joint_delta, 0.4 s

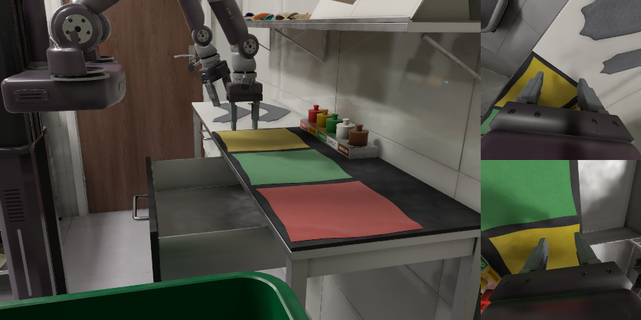R joints -13 45 11 94 0 30 -76, 481 -89 927, 0 0 -100, -100 0 0, 52. L joints -1 25 26 108 -3 2 -52, 473 185 959, 31 0 -95, 79 55 26, 66. Torso joints 774. Base. Camera 209 -1242 1208, 21 93 -31, 98 -22 0

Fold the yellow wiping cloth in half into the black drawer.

R495557482429490529513500 L475596455404539604369495
